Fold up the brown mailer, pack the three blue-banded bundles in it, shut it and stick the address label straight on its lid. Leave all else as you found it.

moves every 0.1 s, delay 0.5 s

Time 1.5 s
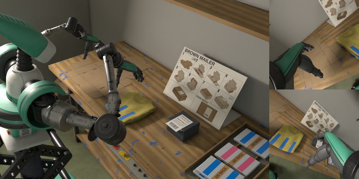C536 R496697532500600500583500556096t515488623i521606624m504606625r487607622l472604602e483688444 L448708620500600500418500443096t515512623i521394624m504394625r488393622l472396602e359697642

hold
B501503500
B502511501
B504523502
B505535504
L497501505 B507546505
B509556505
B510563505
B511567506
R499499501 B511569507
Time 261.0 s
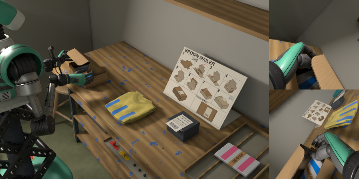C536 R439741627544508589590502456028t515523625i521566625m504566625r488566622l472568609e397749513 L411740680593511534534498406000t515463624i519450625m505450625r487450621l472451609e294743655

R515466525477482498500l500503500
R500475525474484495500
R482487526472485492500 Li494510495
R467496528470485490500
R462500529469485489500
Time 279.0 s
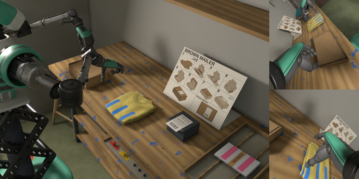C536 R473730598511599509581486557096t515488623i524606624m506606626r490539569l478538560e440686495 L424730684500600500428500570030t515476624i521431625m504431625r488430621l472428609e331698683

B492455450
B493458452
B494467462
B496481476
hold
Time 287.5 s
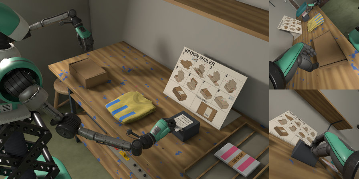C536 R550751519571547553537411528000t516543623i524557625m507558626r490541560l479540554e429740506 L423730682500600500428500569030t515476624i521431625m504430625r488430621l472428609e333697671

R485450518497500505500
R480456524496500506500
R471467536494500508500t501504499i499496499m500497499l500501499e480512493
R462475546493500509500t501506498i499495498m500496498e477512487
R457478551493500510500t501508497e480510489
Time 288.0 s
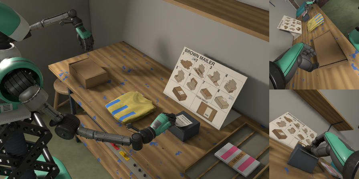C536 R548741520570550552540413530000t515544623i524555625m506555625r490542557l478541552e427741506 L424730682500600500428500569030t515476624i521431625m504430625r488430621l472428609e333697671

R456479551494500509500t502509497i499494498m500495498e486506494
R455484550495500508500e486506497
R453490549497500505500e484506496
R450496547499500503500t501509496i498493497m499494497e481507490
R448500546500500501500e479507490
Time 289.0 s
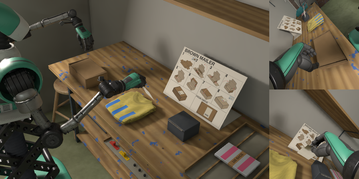C536 R510719562556572541558431543000t515544623i523555625m506554625r490543555l478542551e409750501 L423730682500600500428500569030t515476624i521431625m504430625r488430621l472428609e333697671

R448502546e502501510
R447501546e510498512
R448502548501500500500e511498517
R452504551503500496500e517495519
R455507555505500493500e523493522
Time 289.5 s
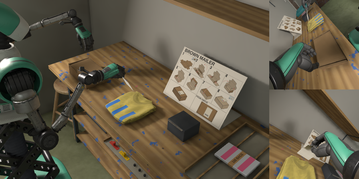C536 R484720585557572540558431542000t515544623i523555625m506554625r490543555l478542551e402752499 L423730682500600500428500569030t515476624i521431625m504430625r488430621l472428609e333697671

R458509557507500490500e526490526
R460509557508499489500e511493534
R460510556508499489500e494496539
R461510554507499491500t502509497i499494498m500496498e485497541
R466510548505499493500e489493539
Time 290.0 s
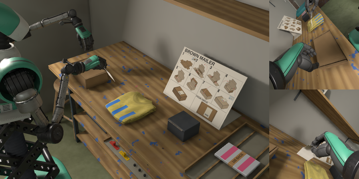C536 R459722609560569541557428540000t515544623i523555625m506554625r490543555l478542551e406751506 L423730682500600500428500569030t515476624i521431625m504430625r488430621l472428609e333697671

R471512543503499496500t502510497m500495498e501488537
R474513539503499497500i499493497e512481538
R478512534502499497500e513479535
R487507520e507486521
Re502495508
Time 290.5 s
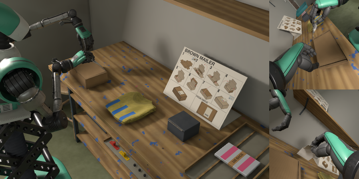C536 R440727637570552548543415530000t515544623i523555625m506554625r490543555l478542551e409748523 L423729682500600500428500569030t515476624i521431625m504430625r488430621l472428609e333697671

Rt501508497i498494498
Rt501505498i499495498m500496498
hold
Ri499495498
R499504500
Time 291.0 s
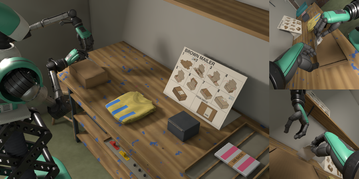C536 R430732653573547550538412527000t515544623i524555625m506554625r490543555l478542551e411740540 L423730683500600500428500569030t515476624i521431625m504430625r488430621l472428609e333697671

R497515498501499500500e509496499
R494526496501498500500e516493498
R492532493502498498500e517492500
R491530493502499498500t501506498e510494501
R494518495e505496502
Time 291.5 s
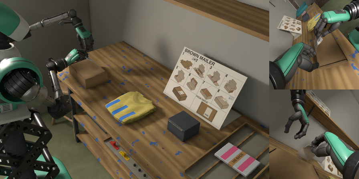C536 R430732653572547550538412527000t515543623i524554625m507554625r490543555l478542551e411740540 L423730682500600500428500569030t515476624i521431625m504430625r488430621l472428609e333698671

hold
hold
R500500500
hold
R499500499 L509506489500503500500
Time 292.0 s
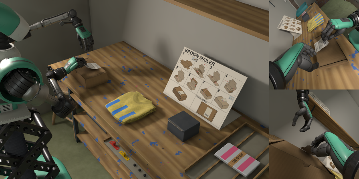C536 R427744650572544553536410526000t515543623i524554625m507554625r490543555l478542551e417738540 L423730682500600500428500569030t515476624i521431625m504430625r488430621l472428609e333698671

R497499498 L522514474500508500500
R496500497 L531521462499511500500
R497500497 L534523460500512500500
R498500498 L529525464500509500500
L522527471500505500500
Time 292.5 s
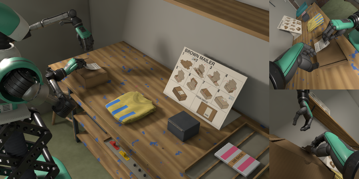C536 R427745650572544553536410526000t515543623i524554625m507554625r490543555l478542551e417737540 L423730682500600500428500569030t515476624i521431625m504430625r488430621l472428609e333697671

R499499499 L513527481
R499499500500500499500 L508525489e504507496
L503520495
R500500500 L501513499
L500509500
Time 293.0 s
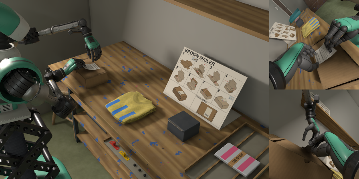C536 R426745649572544553536410526000t515543623i524554625m507554625r490543555l478542551e417738540 L438741665499600500440500580030t515476624i521431625m504430625r488430621l472428609e346703667

hold
Rt501508497i499495498
Rt501510497i499494498m499495498 L499509501i500499500m500499501
Rt501511496
Ri498494498 Lm500498501
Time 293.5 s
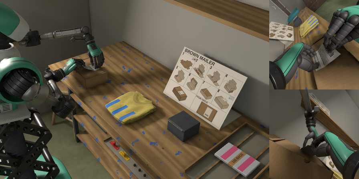C536 R425745649573544553535410526000t515543623i524554625m507554625r490543555l478542551e417738540 L441749661500600500440500580030t515476624i521431625m504431625r488430621l472428609e349706665

Rm500494497
Ri498493497 Lt499498500
Li500499500
Rt501507497i499495498m499496498 Lt499498501
R501499500t500502500i500499500m500499500 Li500498501m500498502
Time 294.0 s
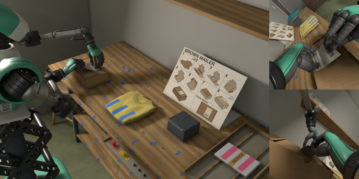C536 R425745649572544553535410526000t515543624i524554625m506554625r490543555l478542551e417738540 L441749661500600500440500580030t515477624i521431625m504431625r488430621l472428609e349706665

R501498500t500499500i500501500m500501500 Li500499501
R501497500t500499500i500502500m500502500 Lm500498501
R501497500t500498500i500503500m500503500 Li500501500
R500496500t499498499i500503500m500503500 Lm500497501
R500496500t499493499i500507500m500506500r500499502l500499501 Li500501499
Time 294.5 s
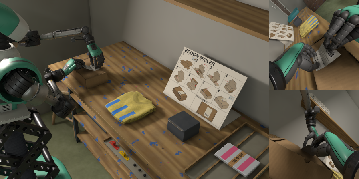C536 R425745649572544553535410526000t515543624i523554625m506554625r490543555l478542551e417738540 L441749661500600500440500580030t515476624i521430625m504431625r488430621l472428609e349706665

R500496500t499490499i500508500m500508500r500498506l501497503 Lt498498499
R499496499t499491499i500506501m500506500r500499504l500498504 Lm499497501
Rt499494499r500497504l501499506
R498498499r500499505l501499505 Lm499496501
R497499498
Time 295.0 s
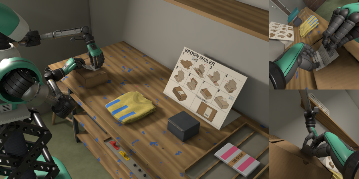C536 R425743649573544553535410526006t516537625i523558625m506558626r490543556l478542551e417738540 L441749661500600500440500580030t516476625i521430626m504431625r488430621l472428609e349706665

R495498497t498503500r500501503l500500502 Lm500496502
R493498496t498505500r500500502
R492498495l500500501
R493499495t500506499
R494499496 Lt498502500
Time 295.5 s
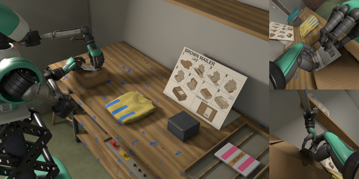C536 R425742649573544553535410526026t516523624i523565626m506565626r490540563l479539558e417738540 L441749661500600500440500580030t515476624i521431625m504431625r488430621l472428609e349706665

Rt501505499 Lt498503501
Lt498504501i500499501m500497502
Lt498505501
Rt500499501
Lt499506501
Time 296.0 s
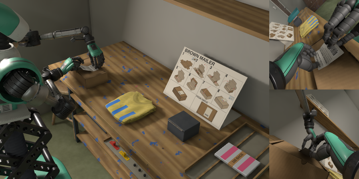C536 R423742646573544553535410526023t514527624i523565626m506565626r490540566l479539559e417739538 L441749661501600500441500580027t515473624i521431625m504430625r488430621l472428609e349706665

Lt499506501i500498500
Lt499507501
R501501502 Lt499508502
hold
R501501502 Lt499509502
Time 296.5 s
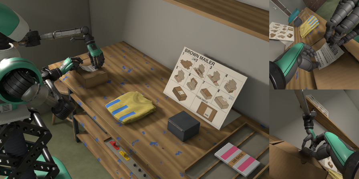C536 R422742646572544553535410526020t515530624i523565626m506565626r490540566l479539559e417739538 L441749661501600500440501580027t515473624i521432625m504430625r488430621l472428609e349706665

hold
Lt499510501
R501501501 L498509502t499511501i500501500
R500503501 L497503501
R500506500 L495495500t499511501
R499509500 L488491495m500496501
R498509499 L481490488t501498500m500499500
R497506498 L477496483t501493499m500502499
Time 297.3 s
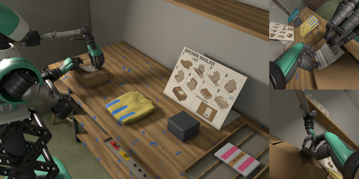C536 R422742646573544553535410526021t515529625i523565626m506565626r490540566l479539559e416739538 L441749660501600500440500580028t515473624i521430625m504431626r488430621l472428609e349706665

L478504484t501493499m500503499
L485510489
L493513495t500498500
L498511499
hold
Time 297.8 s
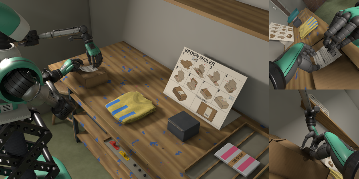C536 R422745646572544553535410526021t515529625i523565626m506565626r490540566l479539559e416740538 L437747659500600500440500580039t514483625i521431625m504427627r488430621l472428609e344706666

hold
L500506500
Lt500498500
hold
hold
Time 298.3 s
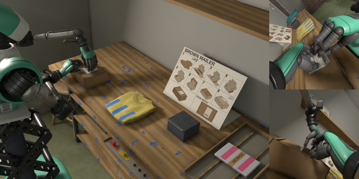C536 R421745646572544553535410526021t515529625i523565626m506565626r490540566l479539559e415740538 L431750654500600500441500580031t515477624i521431625m504430625r488430621l472428609e337708667

hold
hold
Lt500497500
R500500500
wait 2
R501500500
Lt500497499
hold
R499499500 Lt500496499
R498499499 Lm501500501
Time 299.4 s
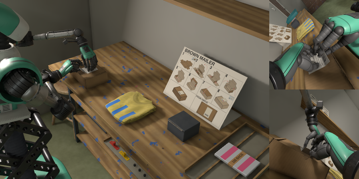C536 R421745646572544553535410526021t515529625i523565626m506565626r490540566l479539559e415740538 L431750654500600500440500580031t515477625i521431625m504430625r488430621l472428609e337708667

R497499498 Li500499500
R496499497
R496498497 Lt500498500
R496498497
Lm500499501
hold
Lt500499500
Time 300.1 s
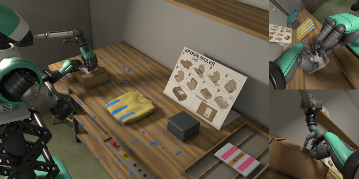C536 R420745645572544553535410526021t515529625i523565626m506565626r490540566l479539559e415740537 L431750654501600500441500580029t515475624i521431625m504431625r488430621l472428609e337708667

hold
hold
R498498498 L500501501m499499501
R495495493e503500498 L502494503
R494491486e505500494 L510493508t500500501
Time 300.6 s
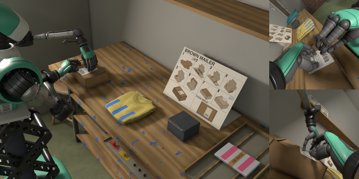C536 R419744644572544553535410526021t515529625i523565626m506565626r490540566l479539559e415740537 L431750654501600500440500580029t515475624i521430625m504431625r488430621l472428609e337708667

R495487481e508501489 L520496514t500502500
R507485475499501502500e514501480 L519504513
R523486470497501504500e522499472 L511510507m501501499
R535485468496500506500e527495465 L502510502
R538486467495500507500e527493462 L499507500
R538486468494500507500e525491463
R539488470494500507500e524489463 Lt500499500i500501500
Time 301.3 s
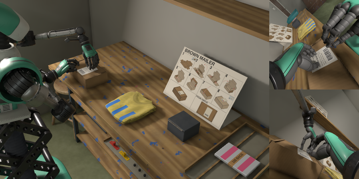C536 R417741639572544553535410526021t515529625i523565626m506565626r490540566l479539559e417741534 L435748657500600500441500580030t515475625i521430625m503430626r488430621l472428609e342707667

R540487470494500508500e522486464 L498501499t500495499i500503499
R540487470494501509500e520484464 L496495498t501490498i500505499m500502500
R540486470494501508500e519481464 L487493491
R539487470494500508500e517479464 L475494482t500504501i500498501m500499500
R527490477495500506500e512483473 L465499475t499508502i500496501e463497508
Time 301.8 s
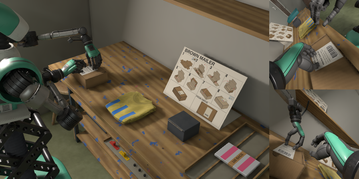C536 R431734623568555550544416532021t515529625i523565626m506565626r490540566l479539559e429738517 L438750658500600500440500580030t515476624i521430625m504431625r488430621l472428609e345707666

R512494489 L464501474
L474505481
L487511491
L498510499
R501501500 L501505500
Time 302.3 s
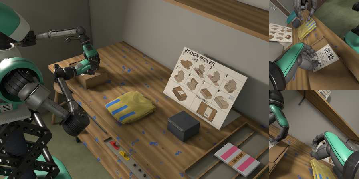C536 R451728608559569543556427540021t515529625i523565626m506565626r490540566l479539559e439730499 L433748655500600500441500580020t516468623i521434625m504432625r488430621l472428609e339707667

L500504500
Lm499500501
L499497502
L498486504m500499501
L493477517
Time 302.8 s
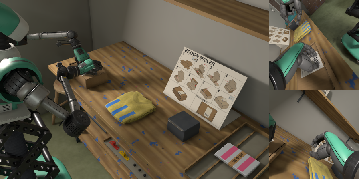C536 R453727605557571541557430542021t515529625i523565626m506565626r490540566l479539559e441727496 L422750648500600500440500580030t515476624i521431625m504431625r488430621l472428609e328706669

L485474533
L479474545
L477475548
L477477548499497500500
L476479547499492499500e479484502
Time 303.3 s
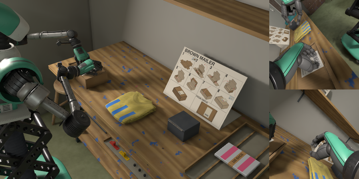C536 R454727605557571541558430542021t515529625i523565626m506565626r490540566l479539559e441728496 L422748648500600500441500580031t515476624i521431625m504430626r488430621l472428609e328706669

L475481546498484498500e472481501
L474483545498477497500
L473485545497472497500
L473485544497471497500
L481489532498479498500
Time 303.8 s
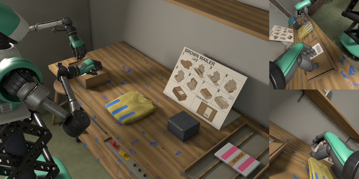C536 R454727605557571541557430542021t515529625i523565626m506565626r490540566l479539559e441727496 L412736668500600499440501580031t515476624i521431625m504430626r488430621l472428609e321699671

L491495515499490499500
L499499502
hold
hold
hold
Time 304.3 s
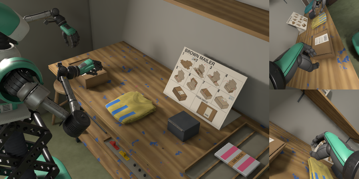C536 R454727605557571541557430542021t515529625i523565626m506565626r490540566l479539559e441728496 L400727691506600496414507551031t515476624i521431625m504430626r488430621l472428609e305690670

hold
hold
hold
R499499499 L500500500
hold
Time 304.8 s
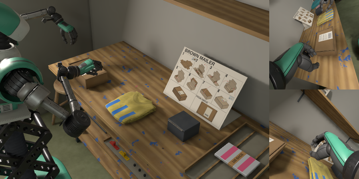C536 R454727605557571541557430542021t515529625i523565626m506565626r490540566l479539559e441728496 L397726694508600496410509543031t515476624i521431625m504430626r488430621l472428609e302688669

hold
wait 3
R500500500
hold
hold
R500500500
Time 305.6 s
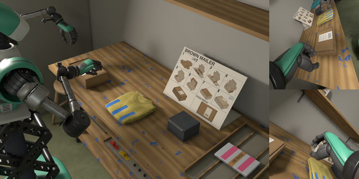C536 R453727605557571541557430542021t515529625i523565626m506565626r490540566l479539559e441728496 L397726694508600496410509543031t515476624i521431625m504430626r488430621l472428609e302688669

hold
hold
hold
hold
hold
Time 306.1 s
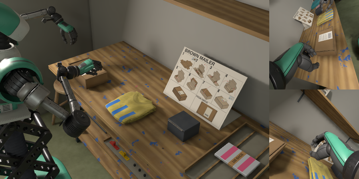C536 R453727605557571541557430542021t515529625i523565626m506565626r490540566l479539559e441728496 L397726694508600496410509543031t515476624i521431625m504430626r488430621l472428609e302688669

done
